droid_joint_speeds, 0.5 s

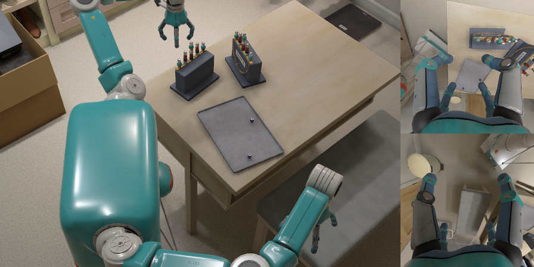R joints 98 46 -71 76 -78 99 142, 527 -178 302, 0 0 -100, 0 100 0, 126, tips 0 -73 123, 72 0 123, 0 72 123, -72 0 123. L joints 58 140 -61 112 -56 86 79, 213 582 325, 1 -1 -100, 5 100 -1, 70, tips 0 42 123, 42 0 123, 0 -42 123, -42 0 123. Torso joints 448. Base. Camera 173 -791 1514, 6 61 -79, 100 -8 1

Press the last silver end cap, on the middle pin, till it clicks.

done
